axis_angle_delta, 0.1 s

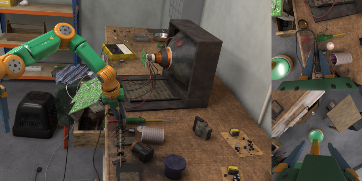R 279 6 291, 0 0 -100, 0 -100 0, 80. L 231 535 80, 1 39 -92, 76 60 26, 18. Camera 840 -201 706, -53 71 -47, 77 63 8

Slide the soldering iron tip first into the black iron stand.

right position: 0.0 0.0 0.0; rotation: 0.82 -0.56 -0.14 0.1
left position: 0.3 -0.3 0.0; rotation: -0.54 -0.71 -0.45 0.2; gripper: 0.0
